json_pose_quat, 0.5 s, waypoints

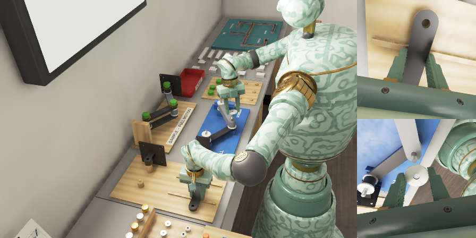R 334 2 136, -13 12 -98, -79 -61 3, 37. L 343 411 21, 0 0 -100, 100 6 0, 32. Base. Camera -27 1202 1018, 38 -71 -59, -91 -41 -8
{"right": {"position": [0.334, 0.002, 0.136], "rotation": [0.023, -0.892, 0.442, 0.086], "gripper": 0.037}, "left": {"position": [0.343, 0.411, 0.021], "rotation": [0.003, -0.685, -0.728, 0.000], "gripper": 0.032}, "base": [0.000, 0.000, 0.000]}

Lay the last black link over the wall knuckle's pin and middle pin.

{"right": {"position": [0.341, -0.007, 0.109], "rotation": [0.019, -0.892, 0.443, 0.086], "gripper": 0.000}, "left": {"rotation": [0.003, -0.685, -0.728, 0.001], "gripper": 0.021}}
